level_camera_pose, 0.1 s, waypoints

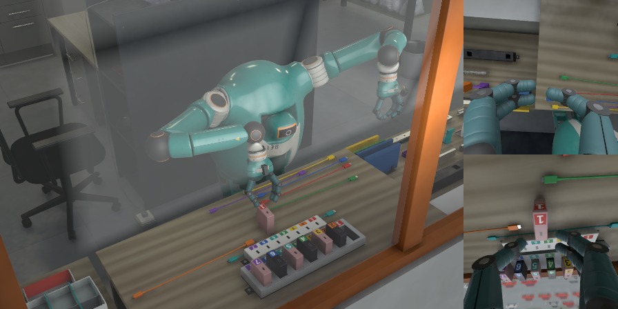R 67 1112 1392, 13 96 -25, 89 0 46, 46, tips 0 -32 146, 12 31 147, -12 31 147. L 525 988 1686, 8 99 -12, -84 0 -54, 14, tips 0 16 130, 12 -15 131, -12 -15 131. Base. Camera 1233, -2 55 83, 100 4 0
R517778598513596475589500546046t500500500i500500500m500500500 L631747671508599488416500446014t500500500i500500500m500500500 B500500500

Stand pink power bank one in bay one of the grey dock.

R517779598513596475589500546043t500503500i500497500m500498500 L631747671507599489416500446014i500501500m500501500
